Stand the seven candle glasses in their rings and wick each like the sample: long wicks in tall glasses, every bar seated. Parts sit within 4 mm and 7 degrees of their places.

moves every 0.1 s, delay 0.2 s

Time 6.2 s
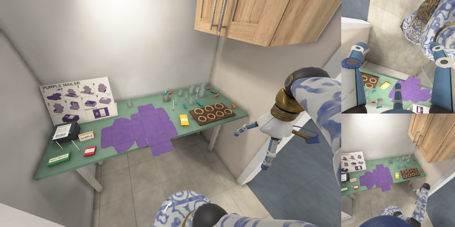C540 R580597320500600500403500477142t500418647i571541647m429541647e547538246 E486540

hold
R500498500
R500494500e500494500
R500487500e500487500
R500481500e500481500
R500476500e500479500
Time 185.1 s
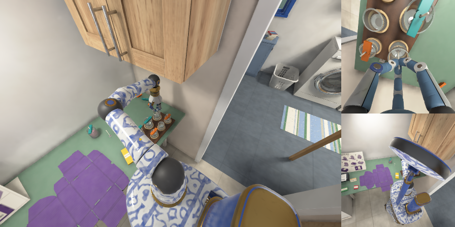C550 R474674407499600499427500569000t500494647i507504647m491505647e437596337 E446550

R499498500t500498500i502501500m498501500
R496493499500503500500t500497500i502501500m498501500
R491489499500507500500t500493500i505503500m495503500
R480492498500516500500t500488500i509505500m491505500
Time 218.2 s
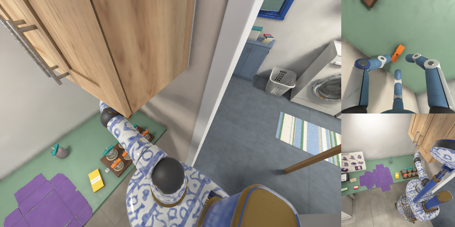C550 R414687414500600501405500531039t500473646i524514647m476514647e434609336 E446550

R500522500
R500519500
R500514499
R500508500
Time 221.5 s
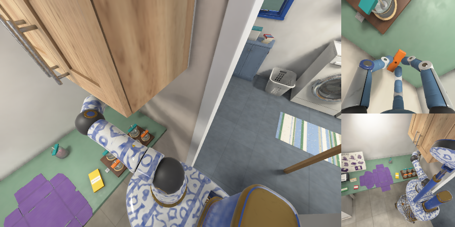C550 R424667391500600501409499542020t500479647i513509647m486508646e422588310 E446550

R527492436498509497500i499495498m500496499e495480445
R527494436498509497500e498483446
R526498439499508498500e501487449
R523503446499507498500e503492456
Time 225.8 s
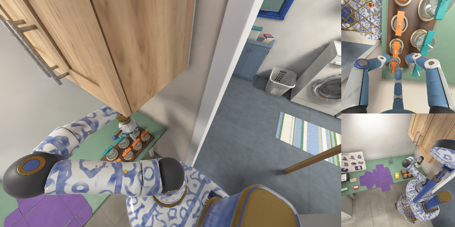C550 R442660347500600501471499596040t500472646i524514646m476514646e420578270 E446550

R500490500500549500500e495513498
R500493500500549500500e494514499
R500496500500549500500e494515499
R500497500500548500500e495514501
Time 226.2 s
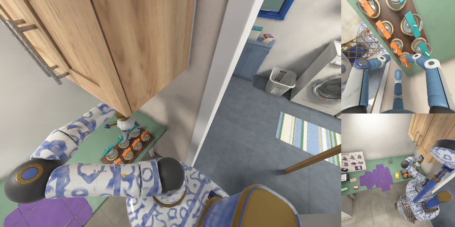C550 R442656347500600501532499595040t500472646i524514646m476514646e418583269 E446550

R500498500500545500500
R501499501500538500500e496511501
R500500500500529501500
R500500500500517501500
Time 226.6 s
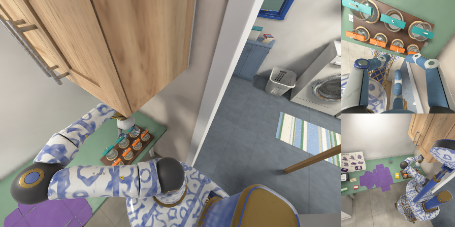C550 R442655347500600501582499557040t500472646i524514646m476514646e416589269 E446550

R500500500500507500500
hold
hold
R501500500500500500500
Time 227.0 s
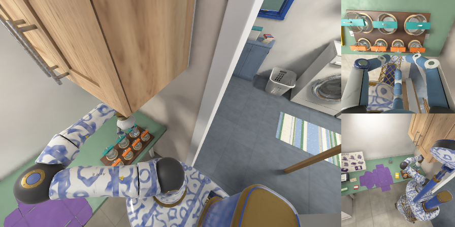C550 R442655347500600501590500543040t500472646i524514646m476514646e416590269 E446550

hold
hold
hold
hold
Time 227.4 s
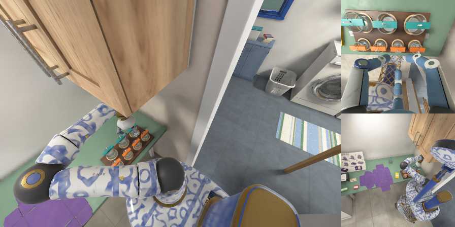C550 R443655347500600501590500543040t500472646i524514646m476514646e416590269 E446550

hold
hold
hold
hold
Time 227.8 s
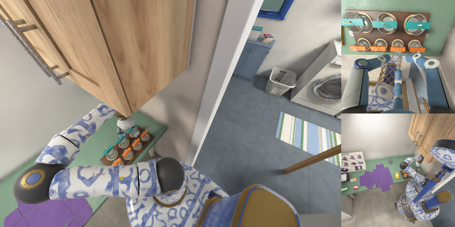C550 R443655347500600501590500543040t500472646i524514646m476514646e416590269 E446550

hold
hold
hold
hold
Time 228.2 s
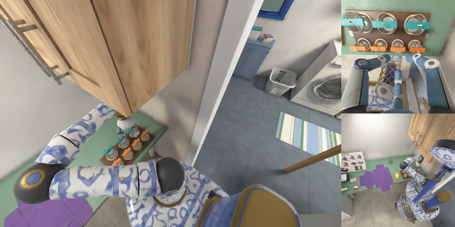C550 R443655347500600501590500543040t500472646i524514646m476514646e416590269 E446550

done
